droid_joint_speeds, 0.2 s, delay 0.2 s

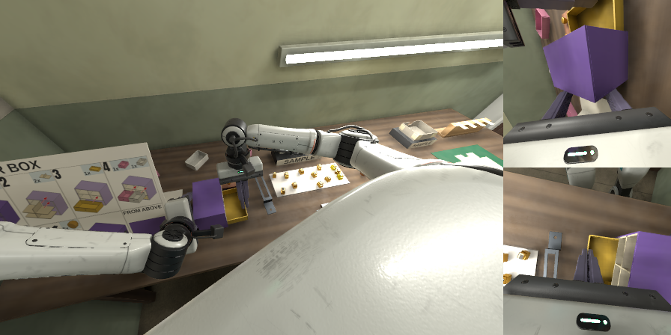R joints 51 39 -63 100 -103 100 73, 382 -176 30, -26 9 -96, 32 95 0, 2. L joints 93 7 -130 117 -158 68 30, 454 -25 53, 68 -25 -70, -65 24 -72, 70. Torso joints 387. Base. Camera 134 -42 552, 54 -36 -76, -55 -84 0

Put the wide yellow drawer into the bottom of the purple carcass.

[0.05, -0.20, -0.03, -0.11, -0.05, -0.01, 0.13, 1.00, -0.01, -0.01, 0.00, -0.02, 0.00, 0.00, 0.00, 0.46, 0.000, 0.000, 0.000, 0.00]
